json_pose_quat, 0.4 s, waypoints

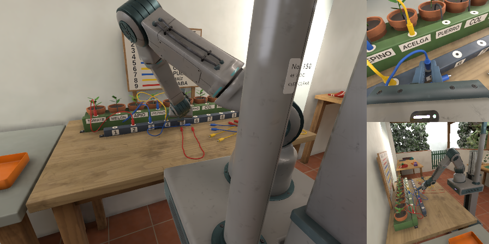R 620 20 54, 81 -29 -50, -33 -94 0, 13. Base. Camera -228 299 367, 88 -30 -36, -32 -95 1
{"arm": {"position": [0.620, 0.020, 0.054], "rotation": [0.085, 0.855, -0.147, 0.491], "gripper": 0.013}, "base": [0.000, 0.000, 0.000]}

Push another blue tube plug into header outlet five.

{"arm": {"position": [0.619, 0.020, 0.053], "rotation": [0.086, 0.856, -0.146, 0.489], "gripper": 0.025}}
